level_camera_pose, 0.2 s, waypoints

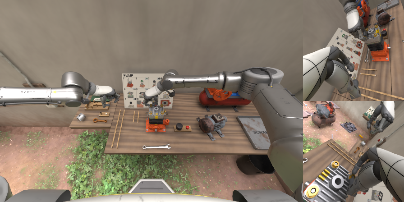R -3 563 454, 0 100 0, -100 0 -8, 4, tips 17 36 122, 20 65 124, 7 48 68, -11 46 61. L -233 503 415, 0 100 0, -79 0 -61, 13, tips 16 -30 122, 18 -72 123, 7 -47 80, -11 -43 71. Base. Head 0 49. Camera 781, 0 75 66, 100 0 0
R499641364500600500400500492004t500500500i500500500m500500500r500500500 L442626354500600500421500439013t500500500i500500500m500500500r500500500 B500500500 E500500

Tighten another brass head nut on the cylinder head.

R499640364501600500404501472011t499494500i499506500m500499504r500499503 L442626354500600500421500439014t500501500m499500500
